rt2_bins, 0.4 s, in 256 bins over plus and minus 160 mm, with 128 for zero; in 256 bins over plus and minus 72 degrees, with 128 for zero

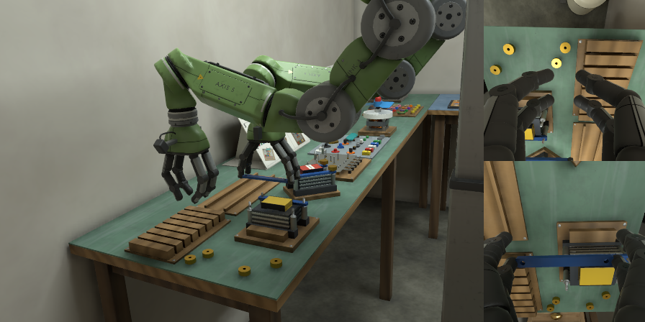R 370 -26 119, 0 -1 -100, -100 -1 0, 126, tips 18 -71 146, 18 71 147, -18 71 147, -18 -71 147. L 421 230 153, -1 0 -100, 100 0 -1, 25, tips 18 21 147, 18 -21 147, -18 -21 147, -18 21 147. Base. Camera -119 898 464, 50 -82 -28, -86 -50 -7

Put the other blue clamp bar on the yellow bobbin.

0 93 183 123 128 128 128 2 128 128 128 128 128 128 128 128 127 128 128 128 128 128 128 128 128 128 204 128 128 128 128 128 128 128 128 128 128 128 128 128 128 128
